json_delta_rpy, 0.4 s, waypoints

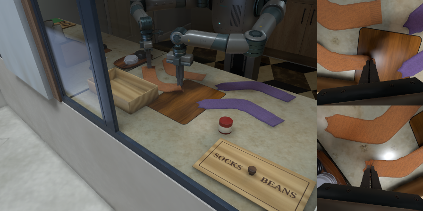R 595 -254 51, 0 0 -100, 64 77 0, 3. L 648 31 51, -1 0 -100, -28 96 0, 2. Base. Camera 1573 797 726, -58 -59 -56, -68 73 -6

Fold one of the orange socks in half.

{"right": {"position": {"x": -35.8, "y": -11.3, "z": 36.7}, "grip": 0.00}, "left": {"position": {"x": -33.2, "y": -9.1, "z": 36.3}, "rotation": {"roll": -0.1, "pitch": -0.1, "yaw": 0.0}, "grip": 0.01}}
